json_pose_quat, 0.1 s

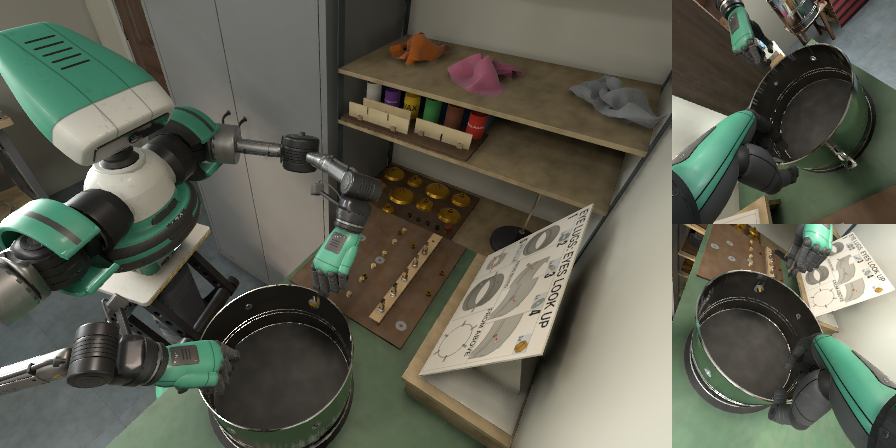R 363 -287 197, 1 -1 -100, 73 69 0, 16, tips 17 25 106, 17 69 108, 6 44 74, -10 40 66, -21 39 59. L 502 -37 209, 11 -5 -99, 32 95 -1, 14, tips 15 -26 124, 15 -68 125, 6 -43 74, -10 -40 66, -22 -39 59. Base. Camera 660 -491 833, -23 70 -68, 95 31 0
{"right": {"position": [0.363, -0.287, 0.197], "rotation": [0.009, 0.397, 0.918, -0.003], "gripper": 0.016, "thumb": [0.017, 0.025, 0.106], "index": [0.017, 0.069, 0.108], "middle": [0.006, 0.044, 0.074], "ring": [-0.010, 0.040, 0.066], "little": [-0.021, 0.039, 0.059]}, "left": {"position": [0.502, -0.037, 0.209], "rotation": [0.058, 0.162, 0.985, -0.016], "gripper": 0.014, "thumb": [0.015, -0.026, 0.124], "index": [0.015, -0.068, 0.125], "middle": [0.006, -0.043, 0.074], "ring": [-0.010, -0.040, 0.066], "little": [-0.022, -0.039, 0.059]}, "base": [0.000, 0.000, 0.000]}

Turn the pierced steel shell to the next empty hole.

{"right": {"position": [0.358, -0.302, 0.189], "rotation": [0.051, 0.319, 0.946, -0.017], "little": [-0.021, 0.040, 0.059]}, "left": {"position": [0.505, -0.045, 0.203], "rotation": [0.076, 0.248, 0.966, -0.020], "index": [0.016, -0.068, 0.125], "middle": [0.006, -0.043, 0.075], "ring": [-0.010, -0.040, 0.065], "little": [-0.021, -0.039, 0.060]}}
